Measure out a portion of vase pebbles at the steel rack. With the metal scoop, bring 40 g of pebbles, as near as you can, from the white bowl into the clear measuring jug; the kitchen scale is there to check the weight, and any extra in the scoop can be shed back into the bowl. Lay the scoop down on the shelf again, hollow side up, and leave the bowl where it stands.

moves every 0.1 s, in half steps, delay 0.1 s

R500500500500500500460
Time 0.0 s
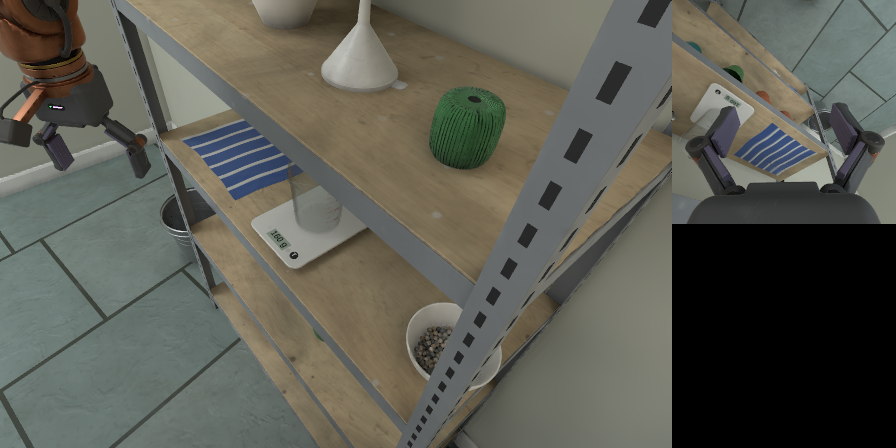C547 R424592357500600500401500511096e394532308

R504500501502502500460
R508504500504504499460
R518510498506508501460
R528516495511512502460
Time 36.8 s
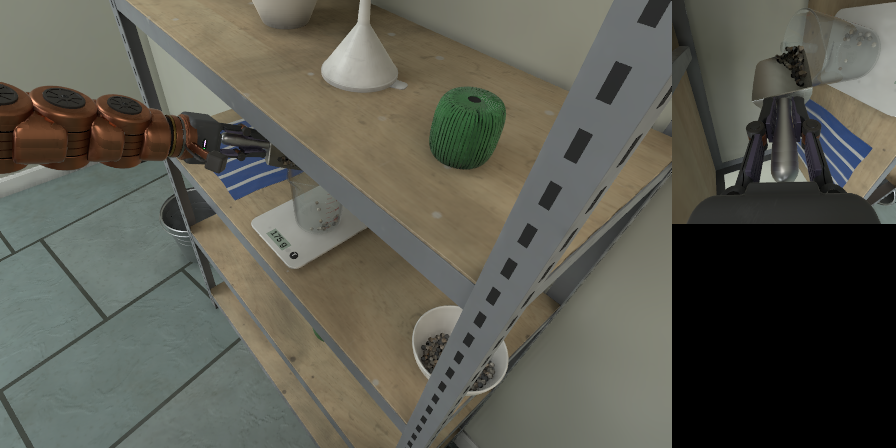C547 R468610399576542549477588459018e380558329

R494506499478492487500
R493508498479492482500
R491510496480492478500
R493510496480494478500
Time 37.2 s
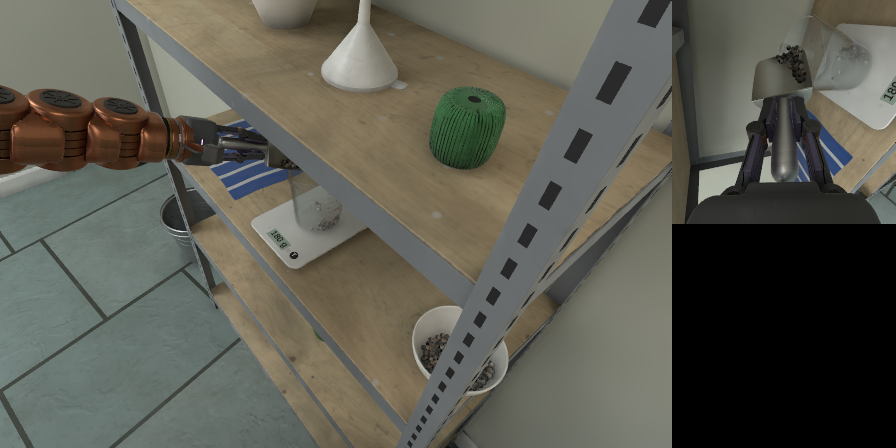C547 R466612398579539547492583445018e376561331

R495506497488496484500
hold
hold
hold
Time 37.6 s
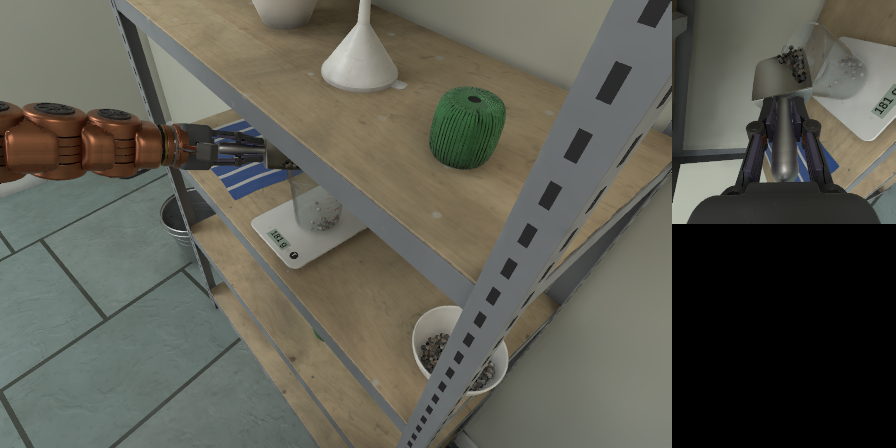C547 R466612398580538547496581442018e373565333

hold
hold
hold
hold
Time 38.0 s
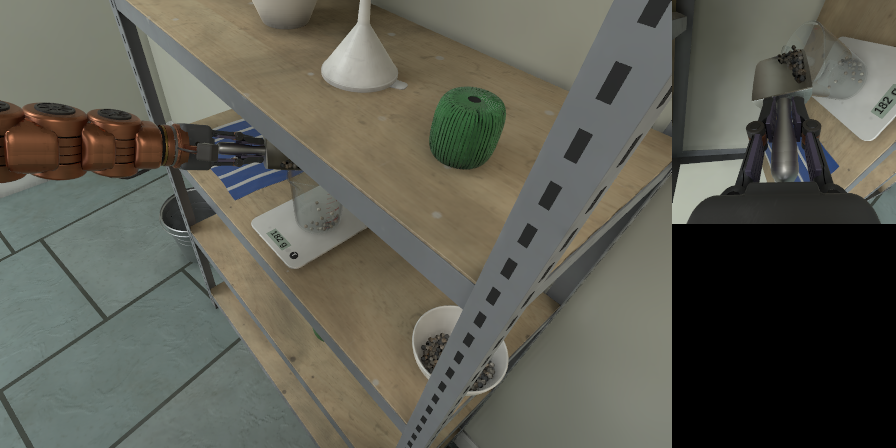C547 R466612398580538547496581442018e373565333

hold
hold
hold
hold
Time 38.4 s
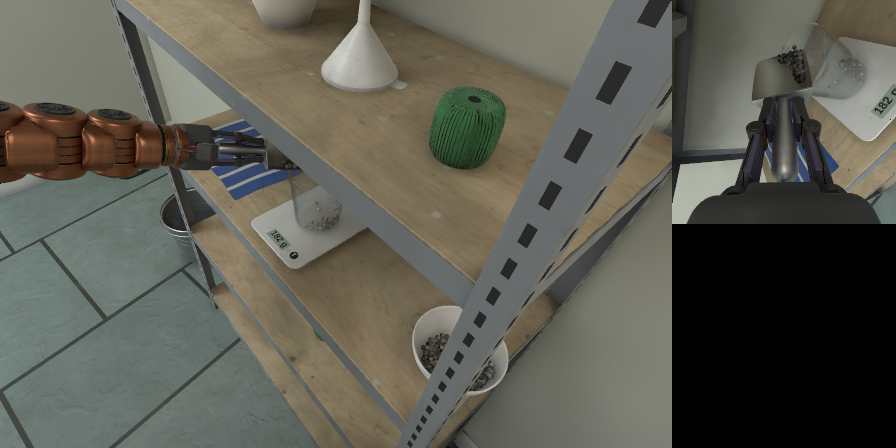C547 R466612398580538547496581442018e373565333

R502494501507504511500
R507490502515506521500
R509488504520506524500
R507490504521508520500e524482488
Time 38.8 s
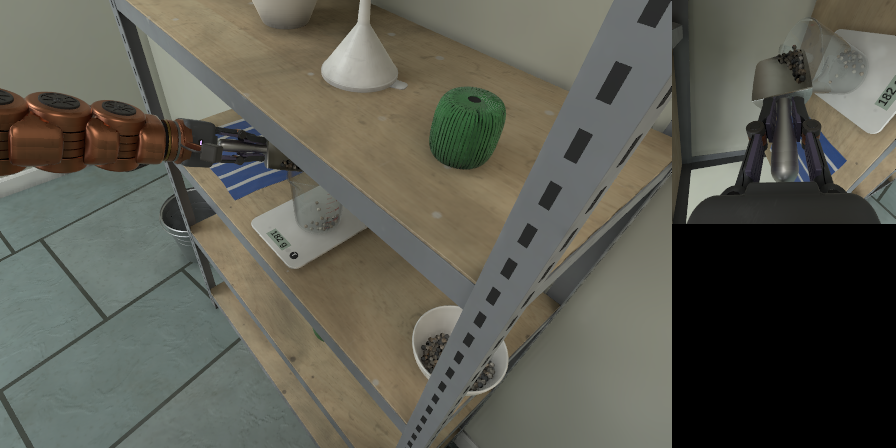C547 R467611398577543548484585450018e380558330

R505490503522508515500e505496497
R502492501523508509500
R500494502515506505500
R500498502
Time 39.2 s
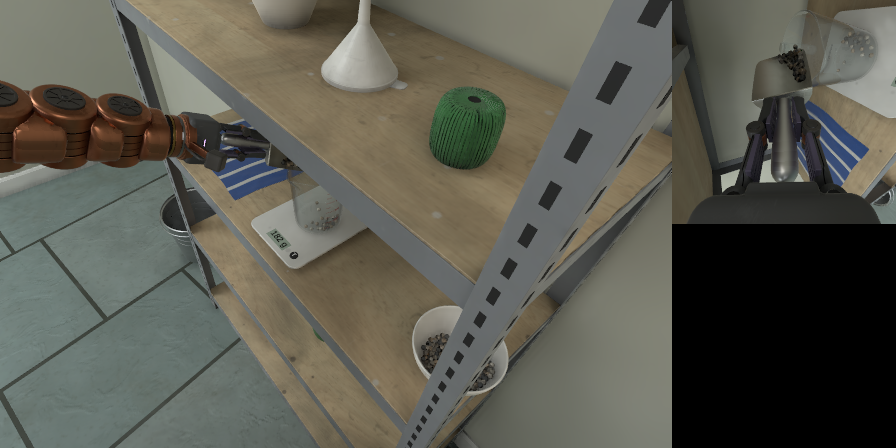C547 R468609399576542549474589463018e379559330

hold
hold
hold
R498500500498498499500
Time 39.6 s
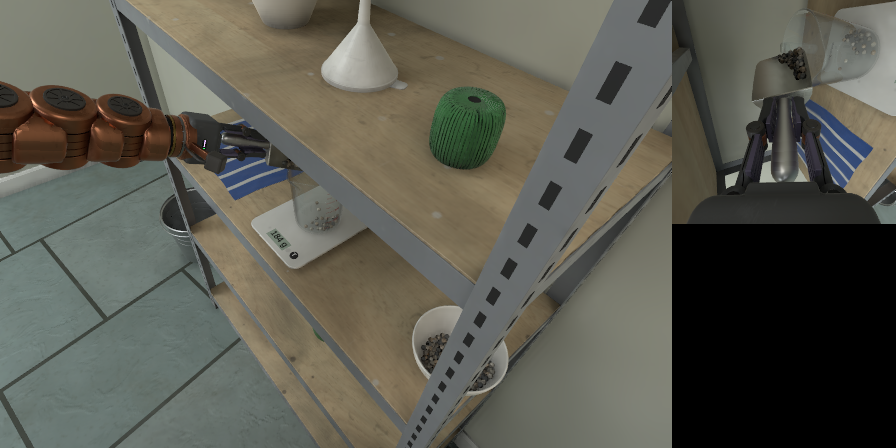C547 R468609399576542549474589463018e380559330

R498502499491496496500
R498502499482494492500
R496504499478492485500
R493508498479492480500
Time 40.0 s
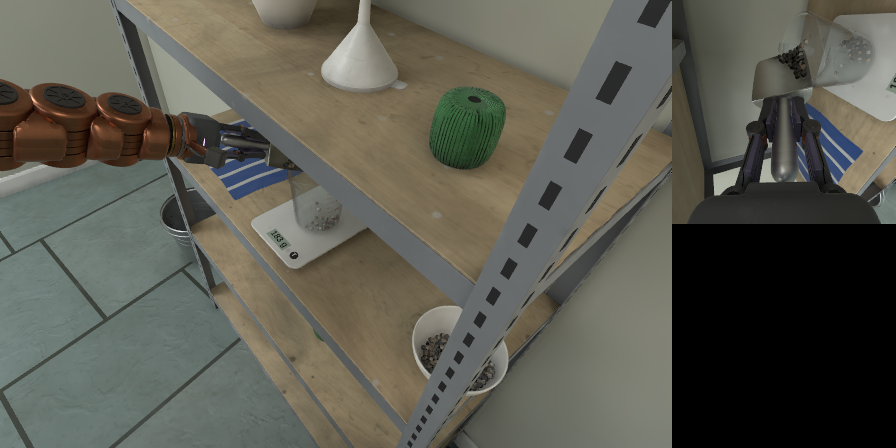C547 R468610399576543548481586453018e380558330

R492510494480492478500
R493510496482494478500
R495508497488496486500
hold
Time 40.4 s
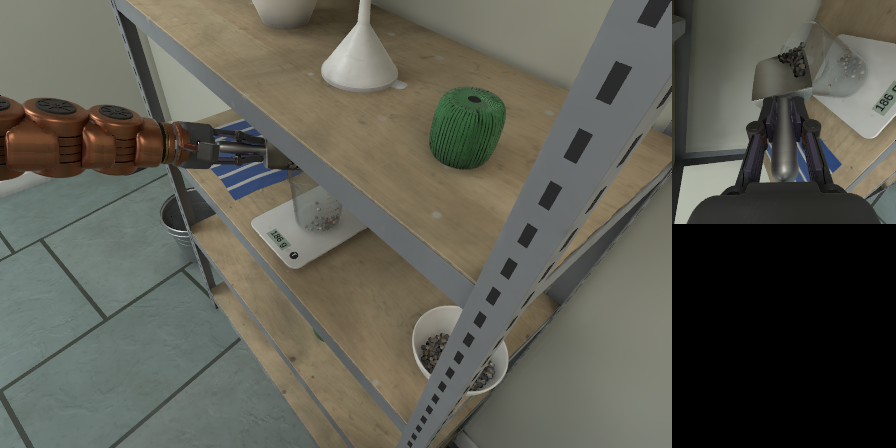C547 R466612398580538547495581442018e373564333

hold
R500500500500500498500
hold
hold
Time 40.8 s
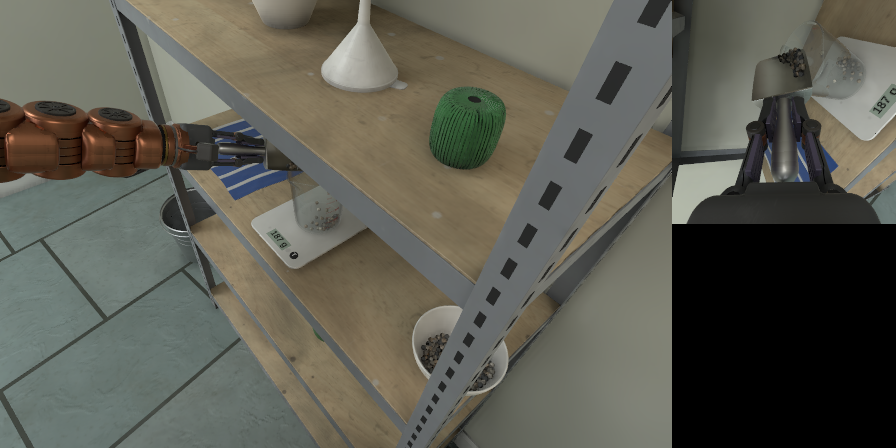C547 R466612398580538546496581441018e373565333

hold
hold
R500498500
hold
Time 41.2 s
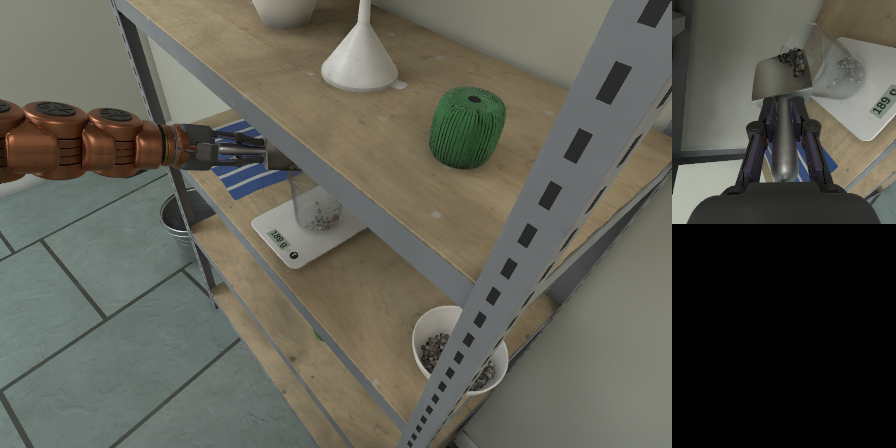C547 R466612398580538546495581441018e373565333

hold
hold
hold
R502494501509502510500
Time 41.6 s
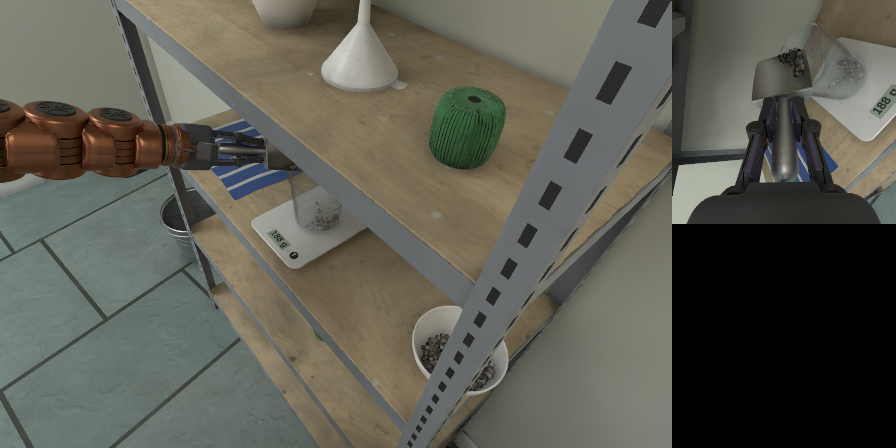C547 R466612398580538546495581442018e373565333

R507488504519506520500
R509486504522508522500
R507488504521508520500
R503490503524508515500
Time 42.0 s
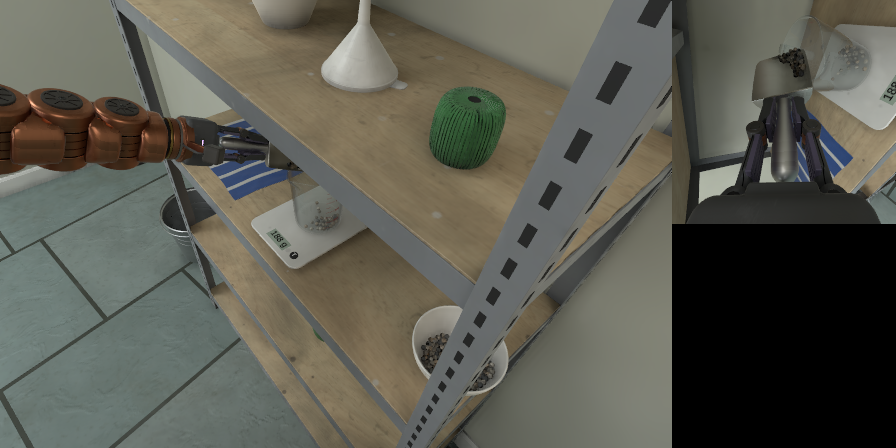C547 R468610398576543548480586454018e380558330

R503492503523508511500
R500496502515504505500
R502498500
hold
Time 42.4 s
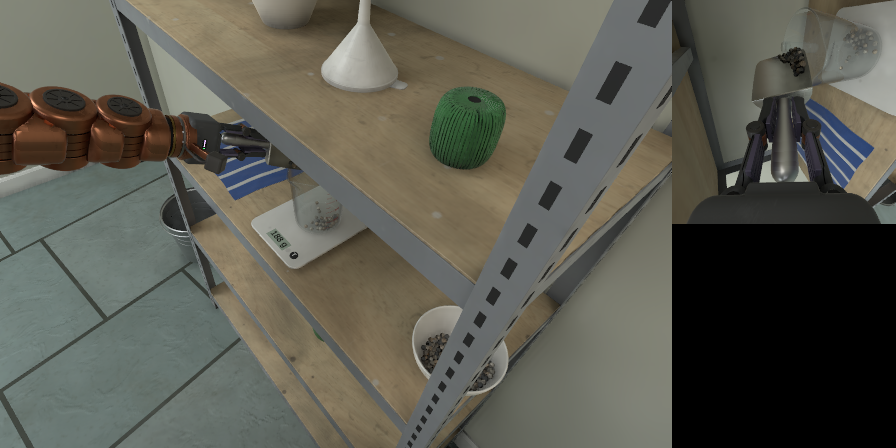C547 R468609399576541550474590465018e379560330

hold
hold
R500498500498500500500
R498500500489498496500
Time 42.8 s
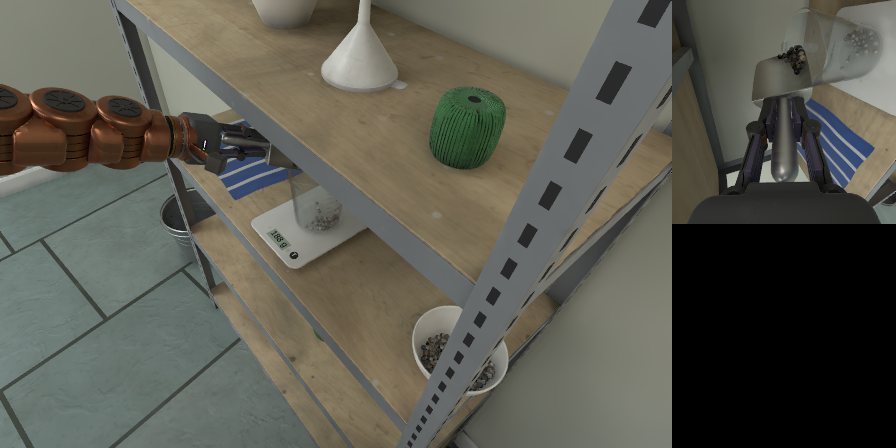C547 R468609399576542550474589463018e379559330

R498504499481494490500
R495506497478490485500
R493508498479490480500
R491508498480492478500
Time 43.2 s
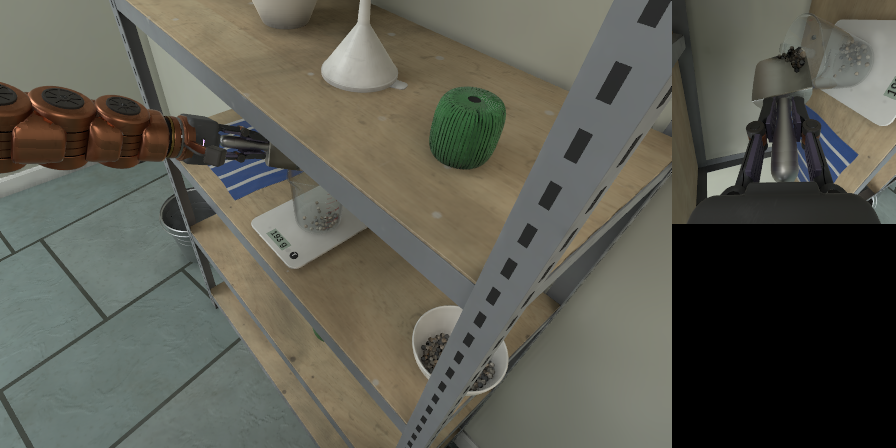C547 R467611398578541548488585448018e378560331

R491510496480494478500
R495508495488498486500
R500504498497500495500
hold
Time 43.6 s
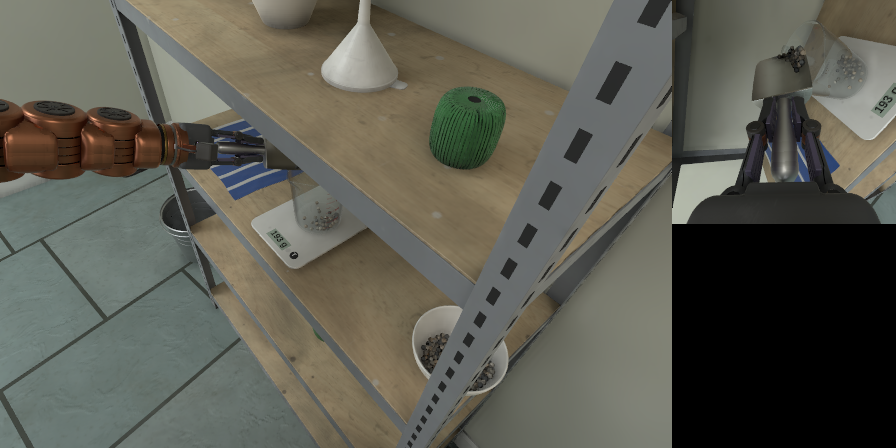C547 R466612398580538547495581442018e373565333

hold
hold
hold
R504492501509502512500
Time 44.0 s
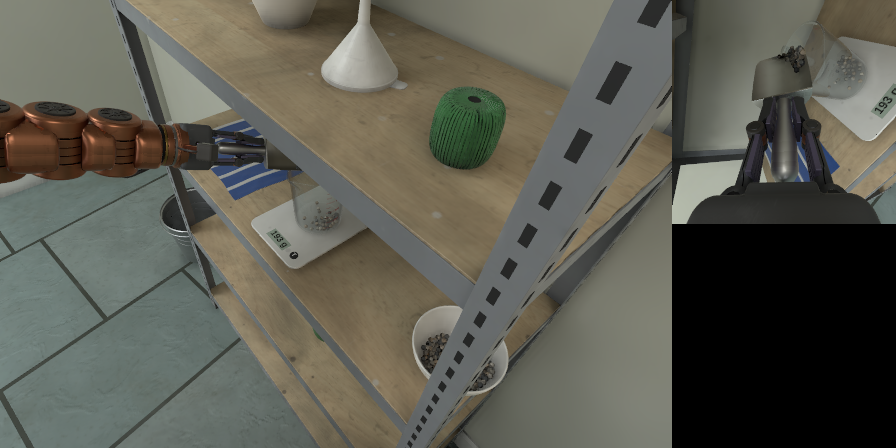C547 R466612398580538547495582443018e373565333

R509486504520506524500
R509486504527510526500
R505488505527510520500
R503492503519506510500
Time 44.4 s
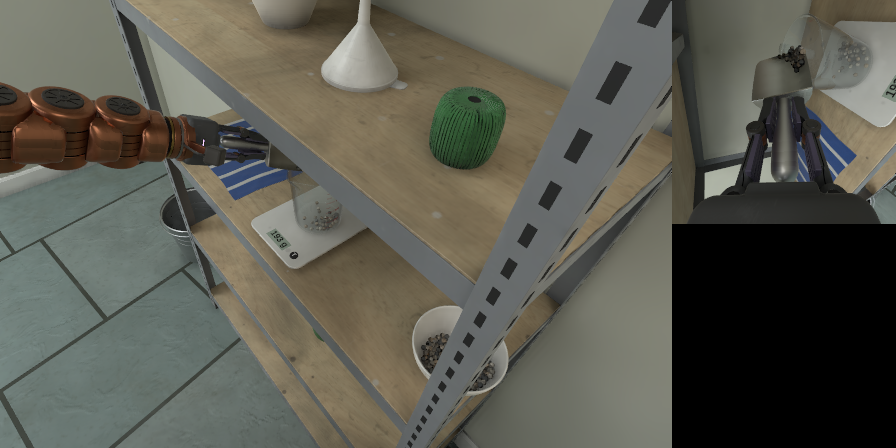C547 R468610399576543549478588457018e380558330

R500496500506500501500
R498502499489494490500
R495506497475492483500
R491512496469490474500
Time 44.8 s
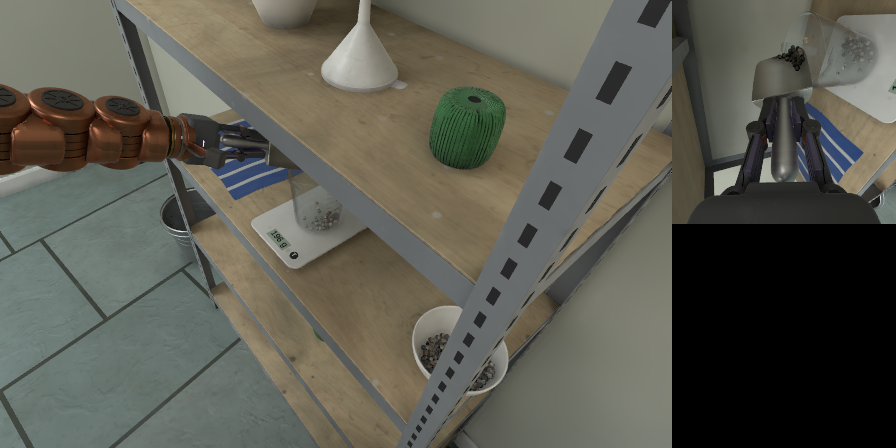C547 R468610398577542548483586452018e379559330

R488514495473490472500
R493510496483494479500
hold
hold
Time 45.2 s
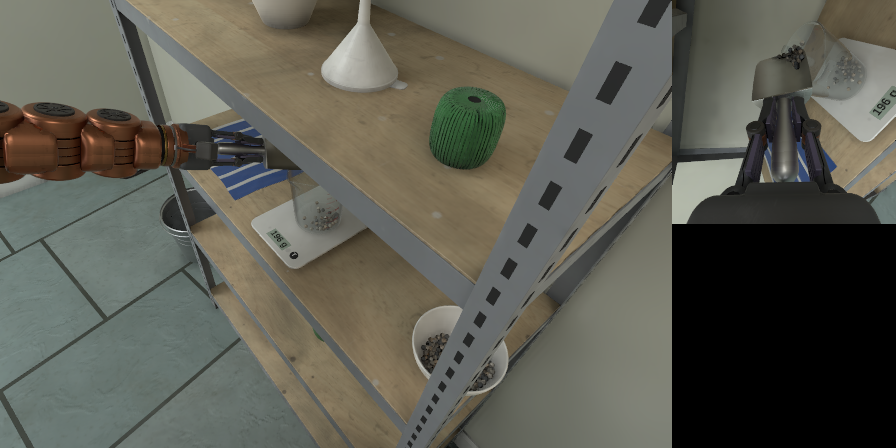C547 R466612398580537547498580440018e372565333

hold
hold
hold
hold
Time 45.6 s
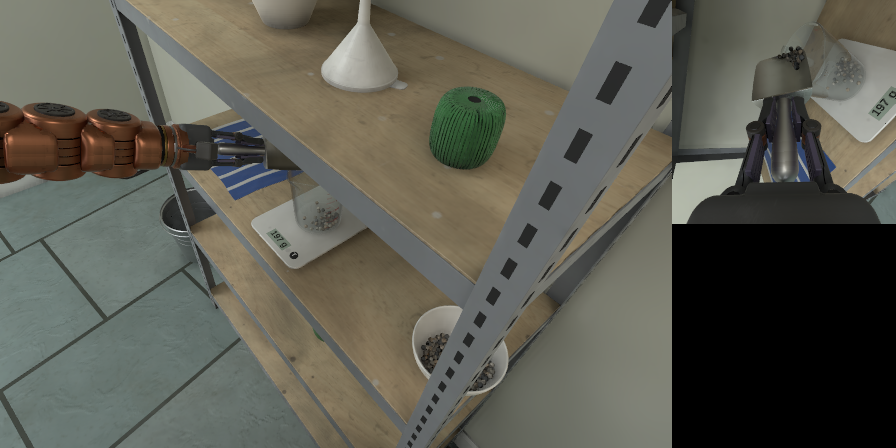C547 R466612398580538547497580440018e372565333

hold
hold
hold
hold
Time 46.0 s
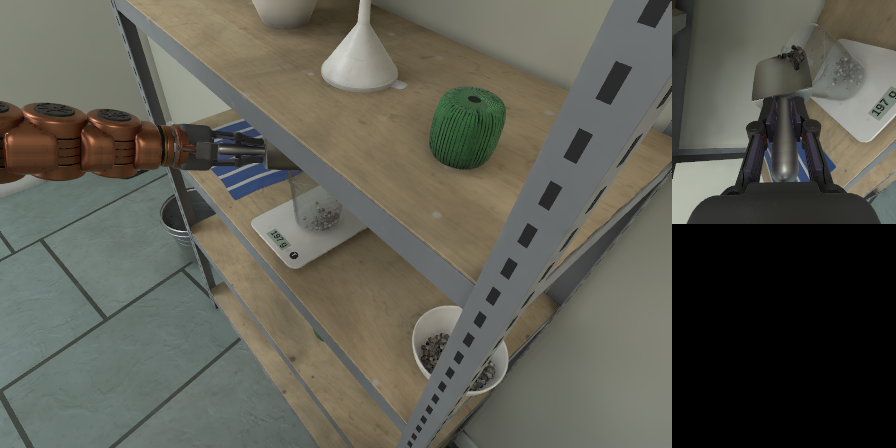C547 R466612398580538547497580440018e372565333

hold
hold
R505494503511504512500
R509488504522508524500
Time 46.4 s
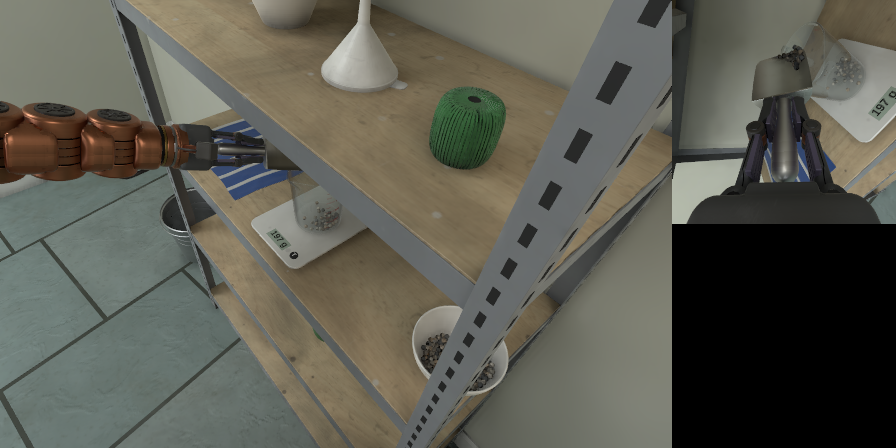C547 R467612398579540547491583444018e374564333

R509486504527510526500
R505488505524508521500
R500496502505502503500
R496506499486494483500
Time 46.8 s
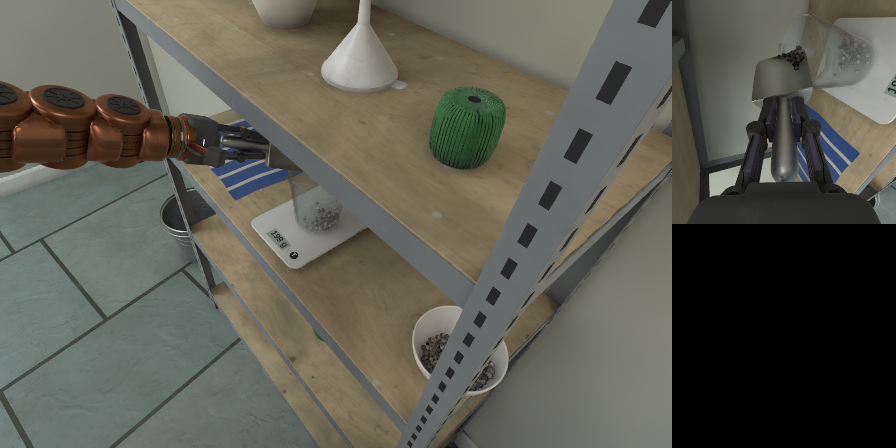C547 R468610398576543548480587454018e380558330

R491512496475490473500
R490512494475492473500
R495508495483496481500
R498504499
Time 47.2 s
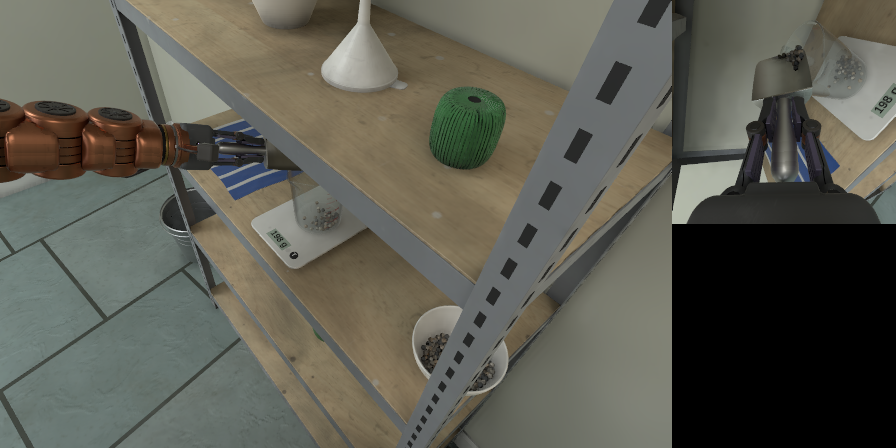C547 R466612398581537546498580440018e372566334

hold
hold
hold
hold
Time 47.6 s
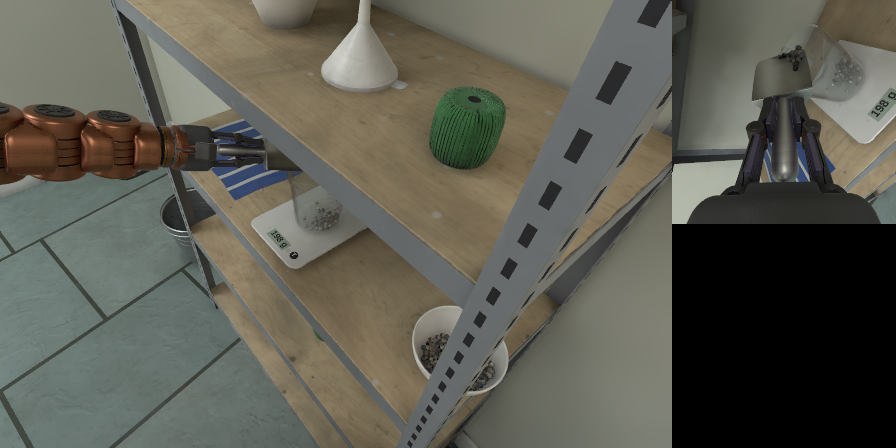C547 R466613398581537546498580440018e372566334

hold
hold
hold
hold
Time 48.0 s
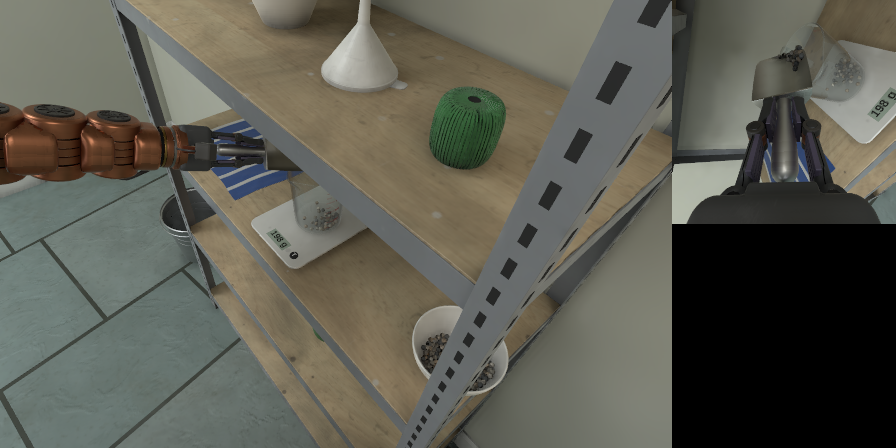C547 R466613398581537546498580440018e372566334

hold
hold
hold
hold
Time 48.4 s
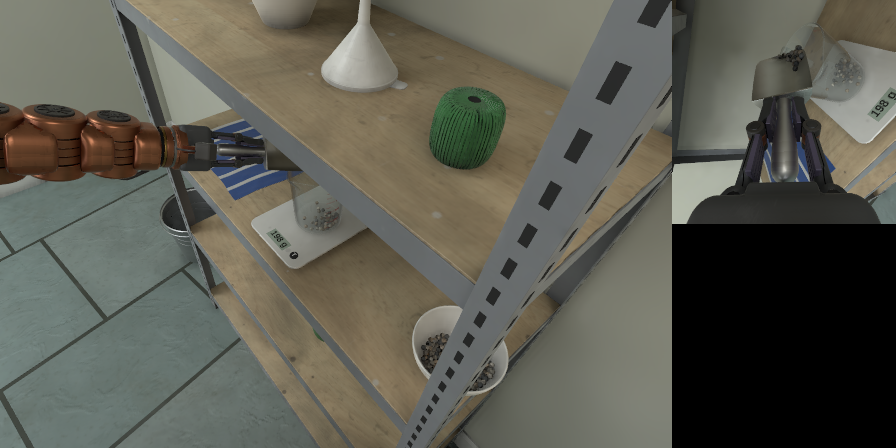C547 R466613398581537546498580440018e372566334

R505492503511502512500
R509484504523506525500
R511484504530508530500
R507486504528510524500
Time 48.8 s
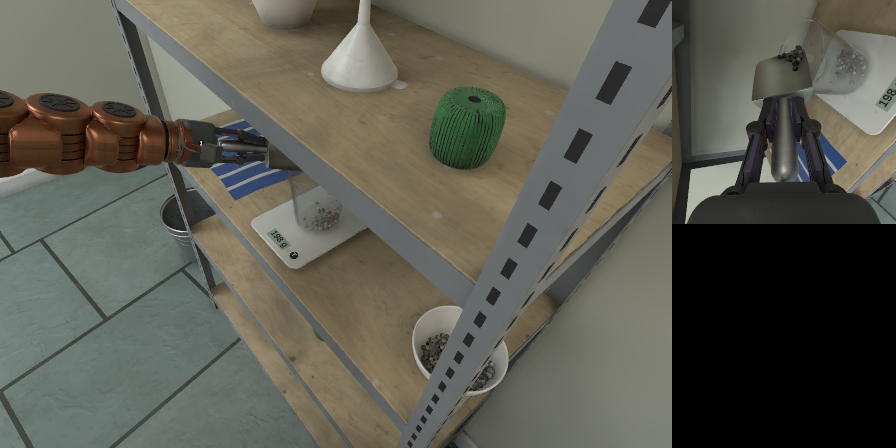C547 R468610398576543549481587454018e379559330

R503490503519506512500
R500496502507502502500
R498504499489496490500
R493508498477490481500
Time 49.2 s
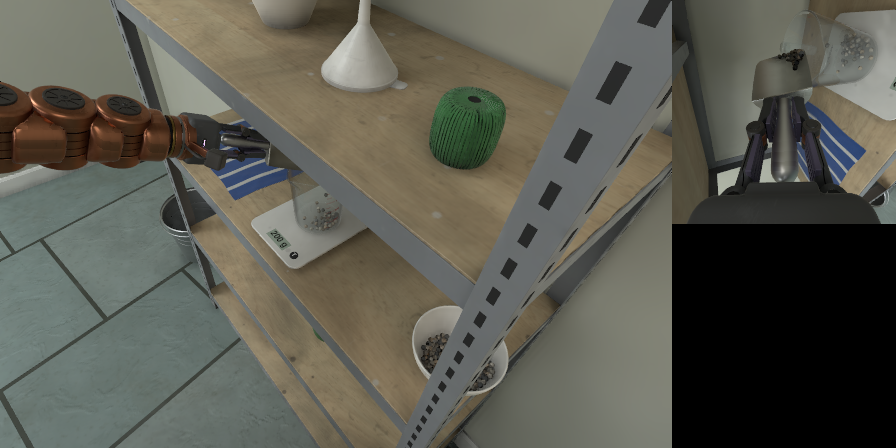C547 R468610398577542549482587454018e379559330

R489512496471490472500
R490514494473492472500
R495510497481496480500
hold
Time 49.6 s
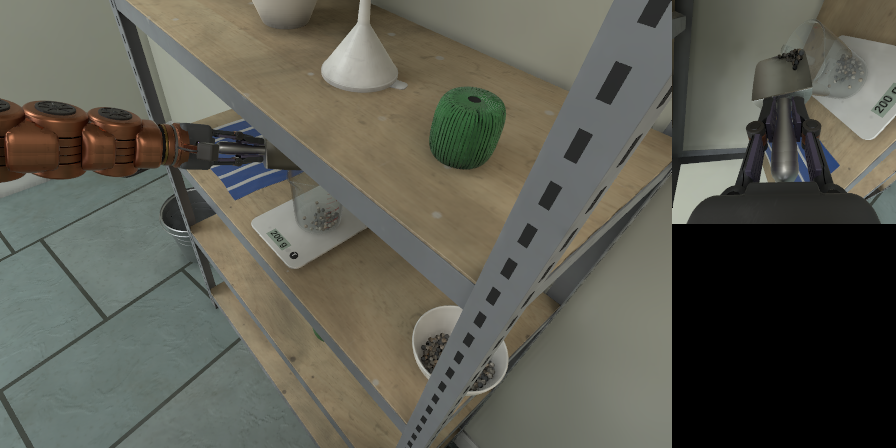C547 R466612398581537546498579439018e372565334

hold
hold
hold
hold
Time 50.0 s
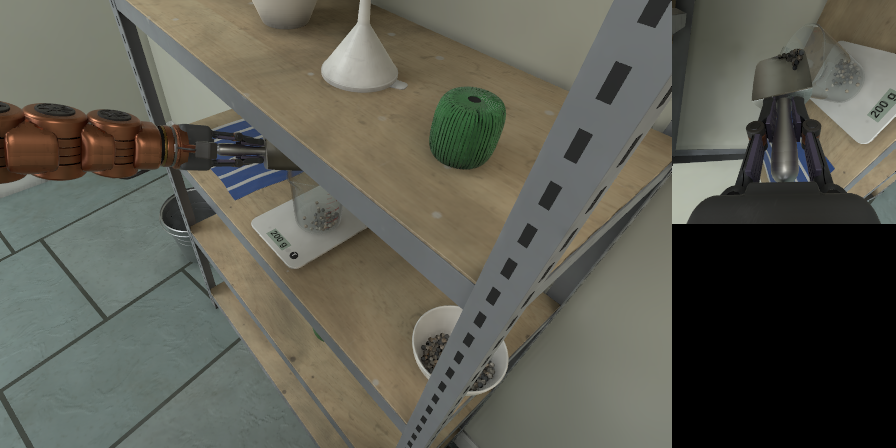C547 R466613398581537546498579439018e372565334

hold
hold
hold
hold
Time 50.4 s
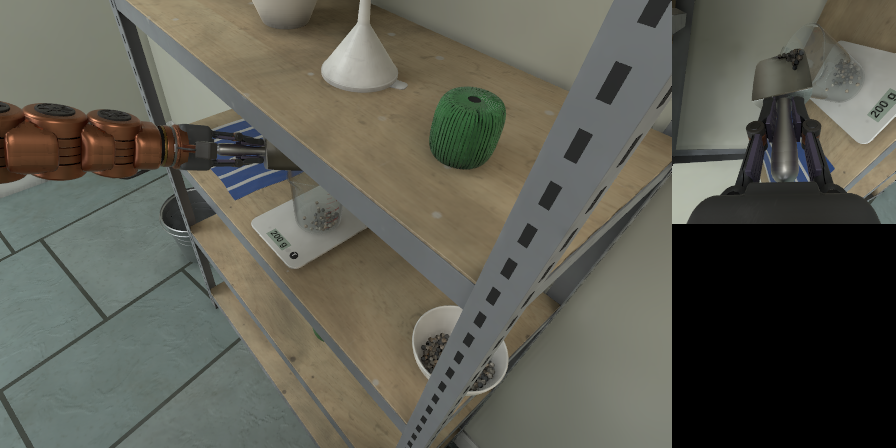C547 R466613398581537546498579439018e372565334

hold
hold
hold
hold
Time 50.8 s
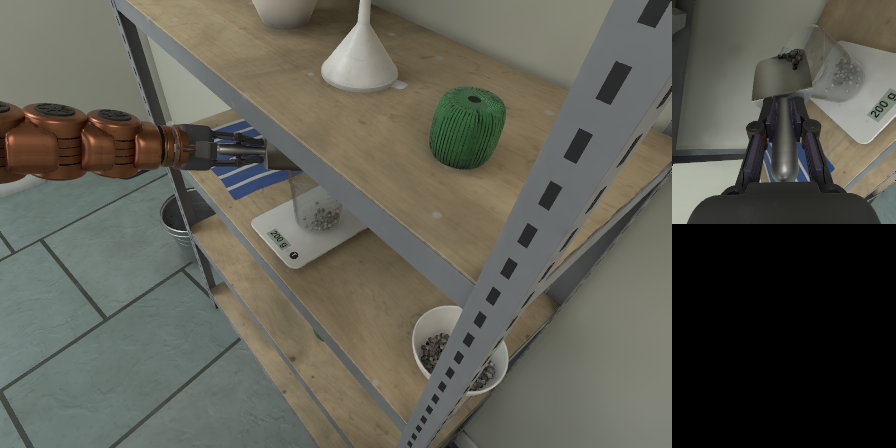C547 R466613398581537546498579439018e372565334

hold
hold
hold
hold
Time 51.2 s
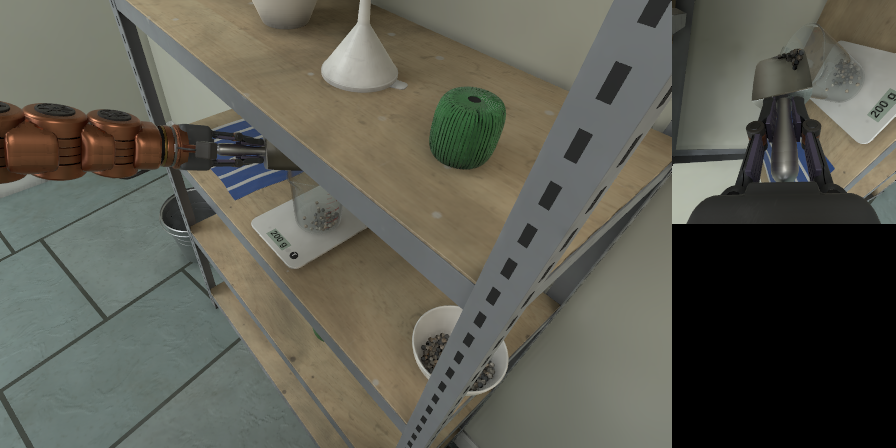C547 R466613398581537546498579439018e372565334

hold
hold
hold
hold
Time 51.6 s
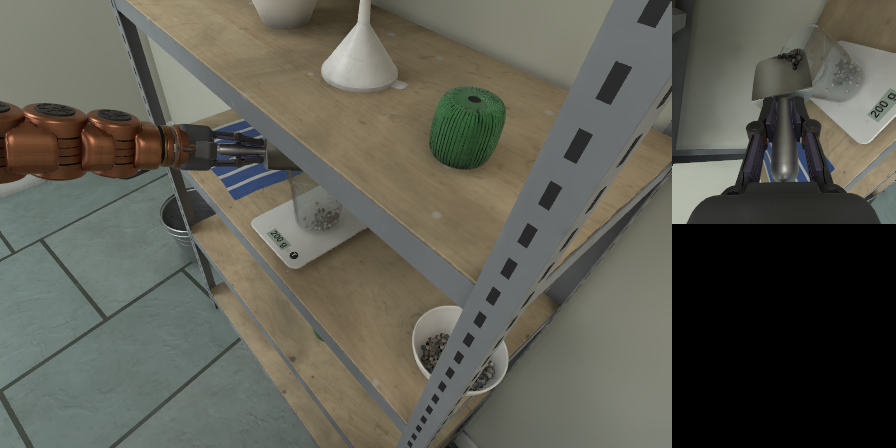C547 R466613398581537546498579439018e372565334

hold
hold
hold
hold
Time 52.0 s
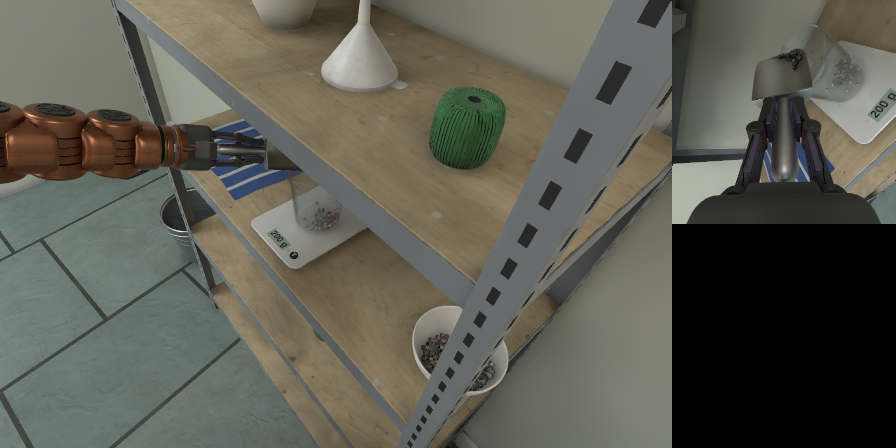C547 R466613398581537546498579439018e372565334

hold
hold
hold
hold
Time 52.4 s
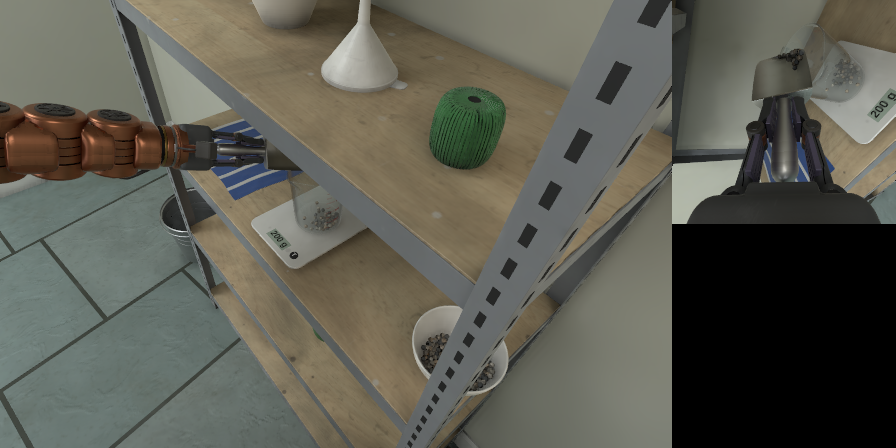C547 R466613398581537546498579439018e372565334

hold
hold
hold
hold
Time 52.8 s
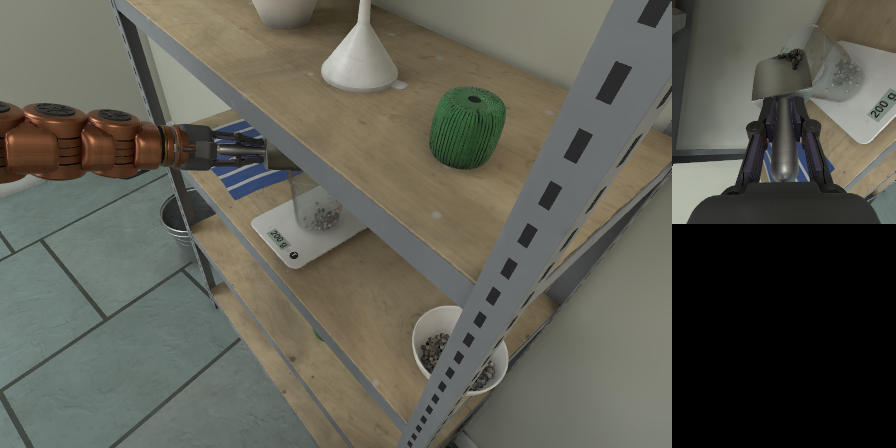C547 R466613398581537546498579439018e372565334

hold
hold
hold
hold
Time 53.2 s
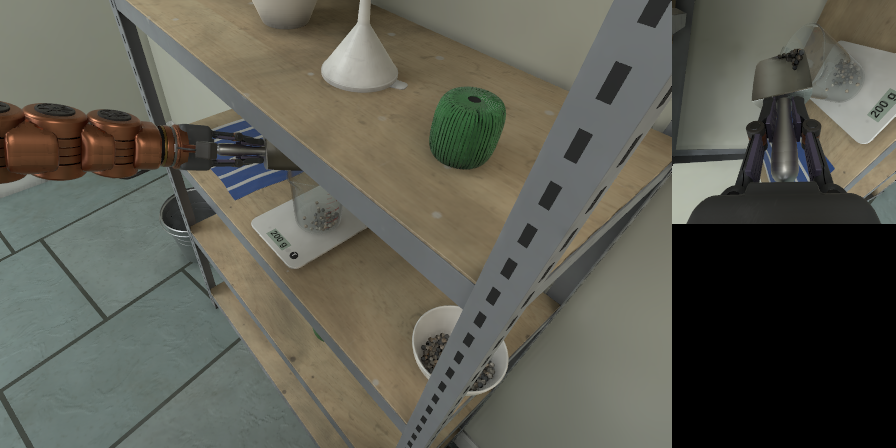C547 R466613398581537546498579439018e372565334

hold
hold
hold
hold
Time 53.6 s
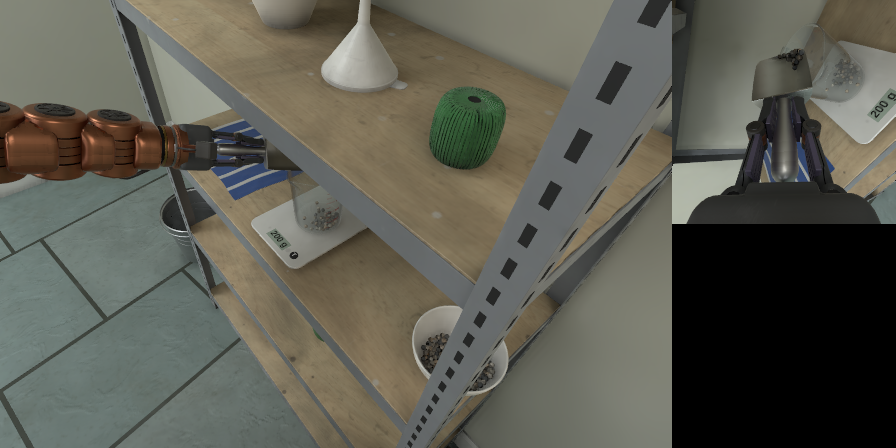C547 R466613398581537546498579439018e372565334

hold
hold
hold
hold
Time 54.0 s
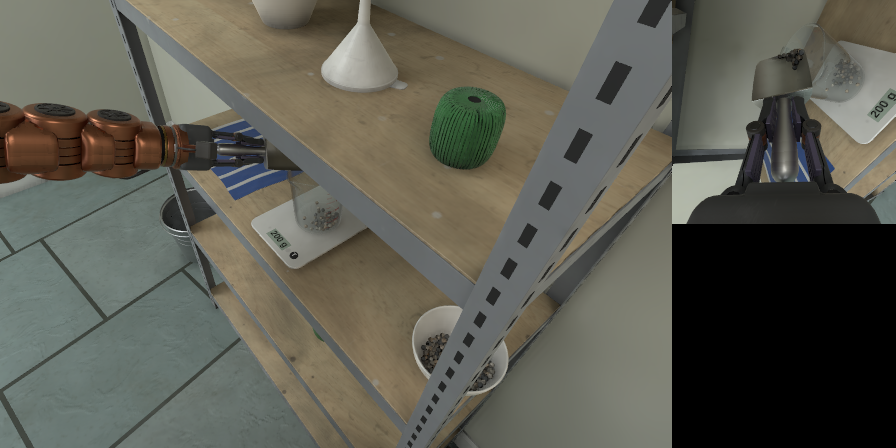C547 R466613398581537546498579439018e372565334

hold
hold
hold
hold
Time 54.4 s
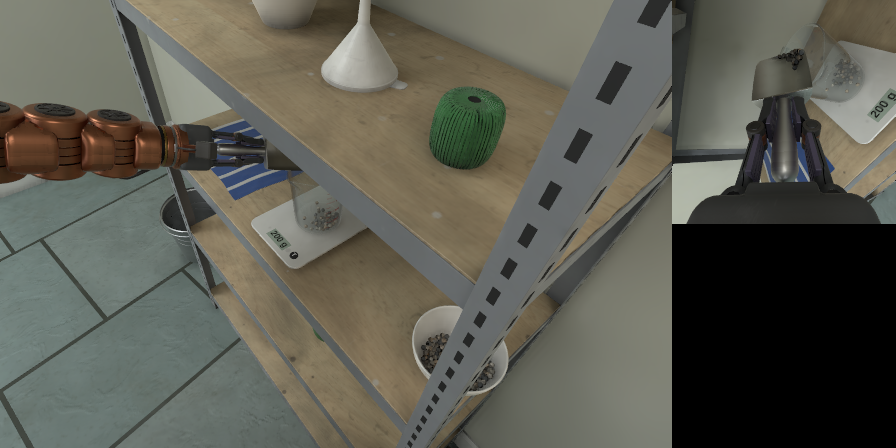C547 R466613398581537546498579439018e372565334

hold
hold
hold
hold
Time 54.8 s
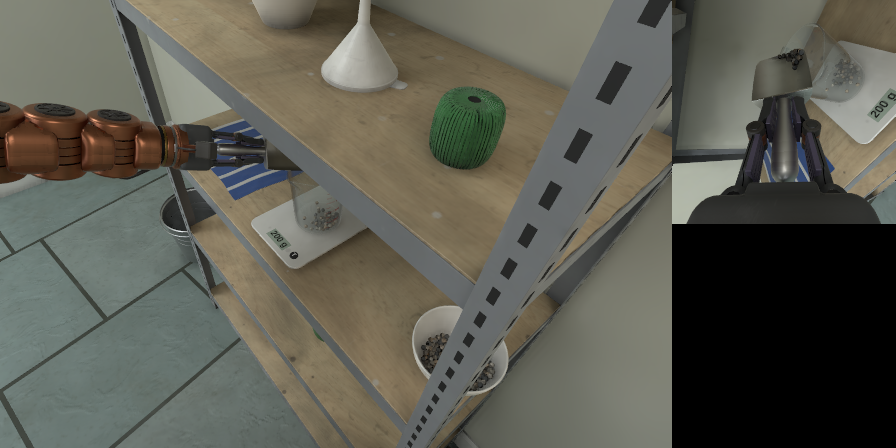C547 R466613398581537546498579439018e372565334

hold
hold
hold
hold
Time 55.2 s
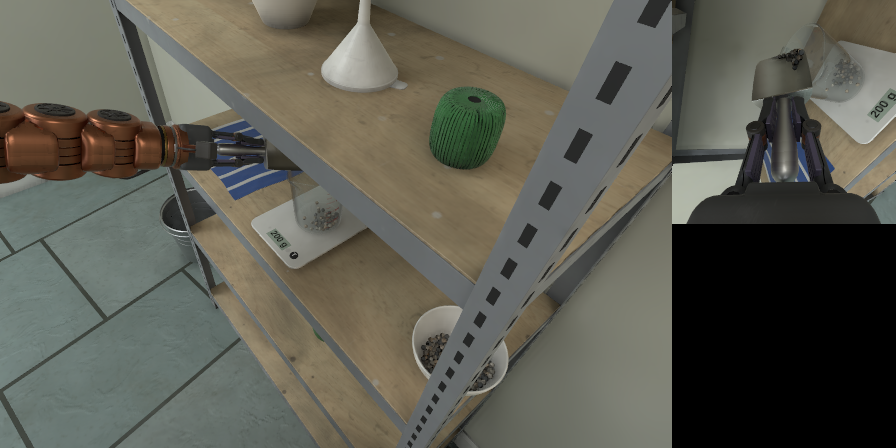C547 R466613398581537546498579439018e372565334

hold
hold
hold
hold
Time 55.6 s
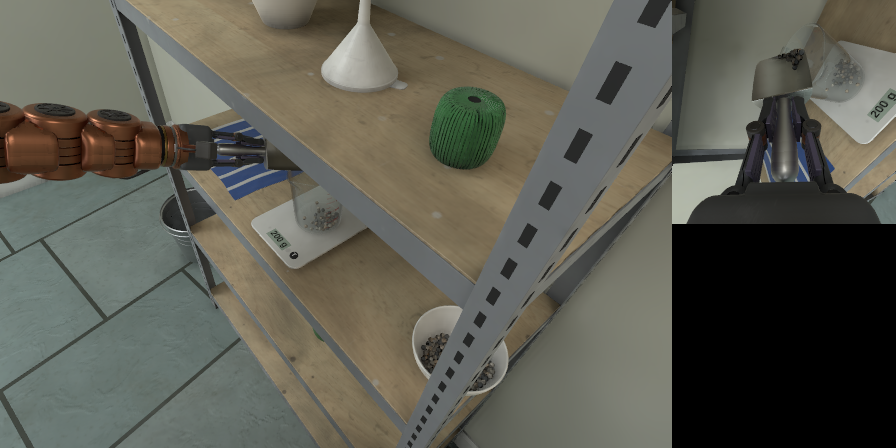C547 R466613398581537546498579439018e372565334

hold
hold
hold
hold
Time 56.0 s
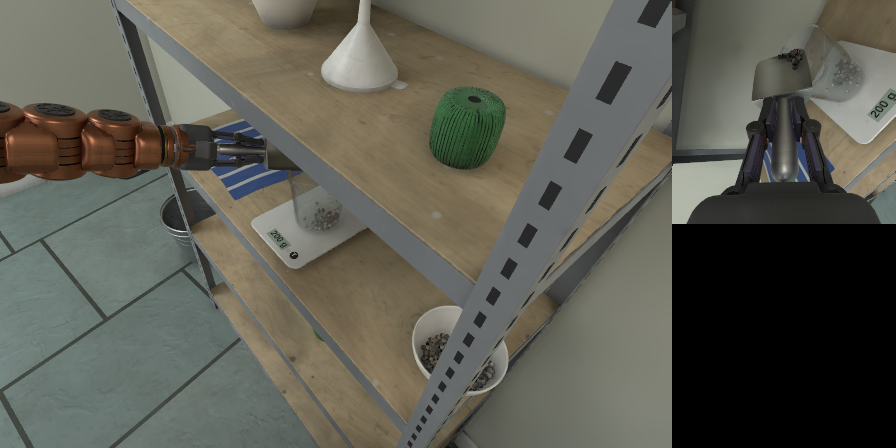C547 R466613398581537546498579439018e372565334

hold
hold
hold
hold
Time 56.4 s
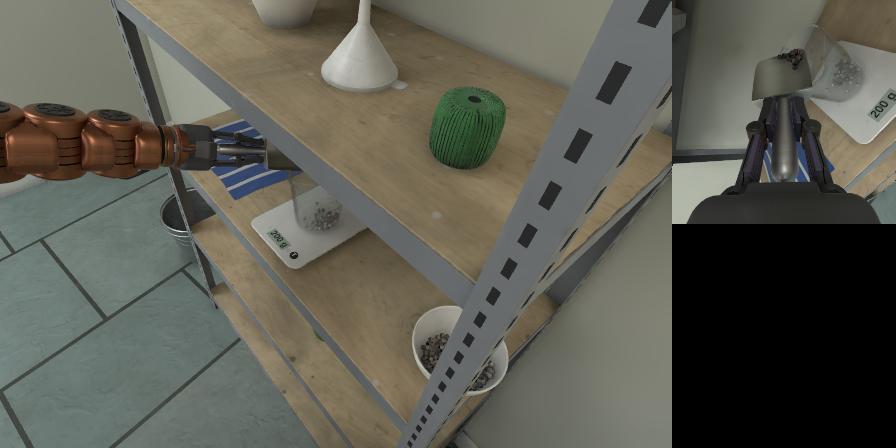C547 R466613398581537546498579439018e372565334

hold
hold
hold
hold
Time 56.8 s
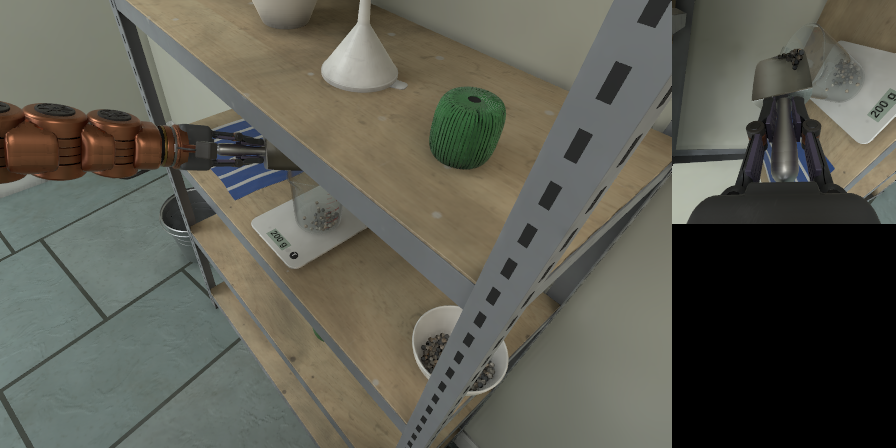C547 R466613398581537546498579439018e372565334

hold
hold
hold
hold
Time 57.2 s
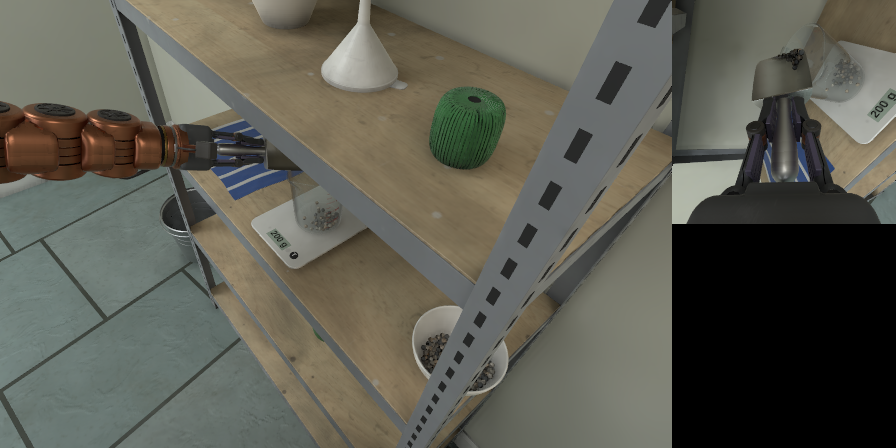C547 R466613398581537546498579439018e372565334

hold
hold
hold
hold
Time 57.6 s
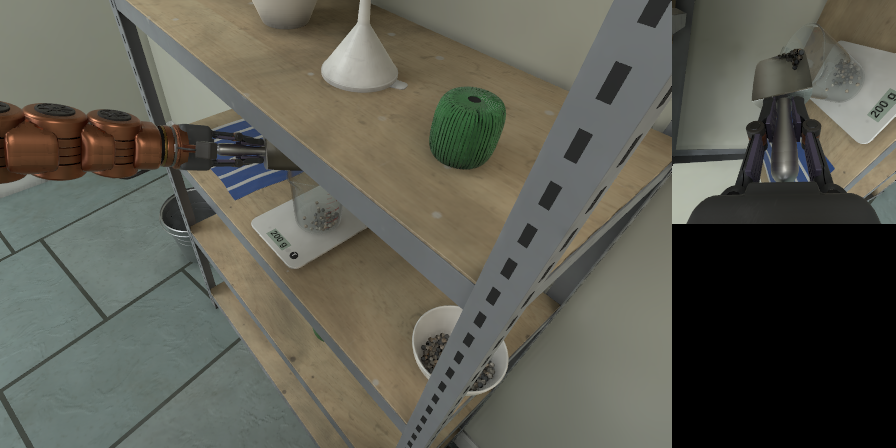C547 R466613398581537546498579439018e372565334

hold
hold
hold
hold
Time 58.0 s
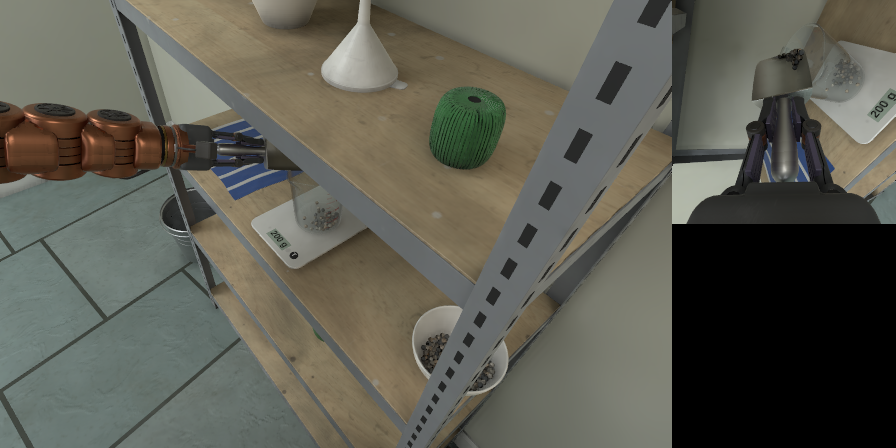C547 R466613398581537546498579439018e372565334

hold
hold
hold
hold
